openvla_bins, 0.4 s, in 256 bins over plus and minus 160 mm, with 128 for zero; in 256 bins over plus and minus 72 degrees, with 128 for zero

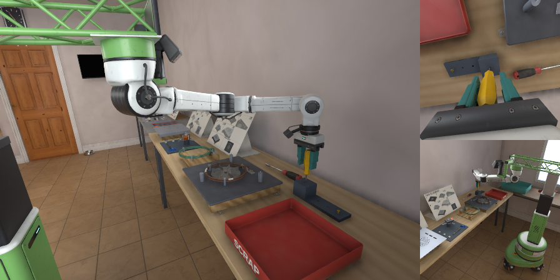R 374 91 796, 7 95 30, -40 -24 88, 44. Base. Camera 479, -5 -96 -29

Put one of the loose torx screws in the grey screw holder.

70 128 137 128 128 128 40 128 128 128
